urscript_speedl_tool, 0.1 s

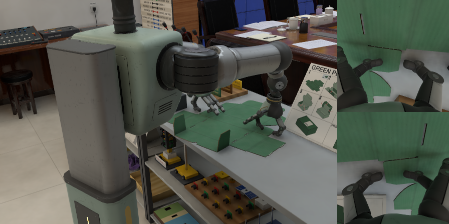R 373 733 1478, -11 99 10, -70 -15 70, 43, tips 0 -31 128, 23 103 129, 0 29 130, -23 103 129. L 125 730 1732, 10 99 -10, -69 15 71, 42, tips 0 31 129, 23 -103 129, 0 -29 130, -23 -103 129. Base. Camera 738, -3 38 92, 100 7 0

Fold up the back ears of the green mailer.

speedl(in_tool([-0.002, -0.004, 0.022, 0.00, 0.00, 0.00]), a=5) # right
rq_move(167) # right
set_thumb([0.000, 0.000, 0.000]) # right
set_index([0.000, 0.000, 0.000]) # right
set_middle([0.000, 0.000, 0.000]) # right
set_ring([0.000, 0.000, 0.000]) # right
speedl(in_tool([0.003, 0.005, 0.019, 0.00, 0.00, 0.00]), a=5) # left
rq_move(169) # left
set_thumb([0.000, 0.000, 0.000]) # left
set_index([0.000, 0.000, 0.000]) # left
set_middle([0.000, 0.000, 0.000]) # left
set_ring([0.000, 0.000, 0.000]) # left
set_base([0.000, 0.000, 0.00])
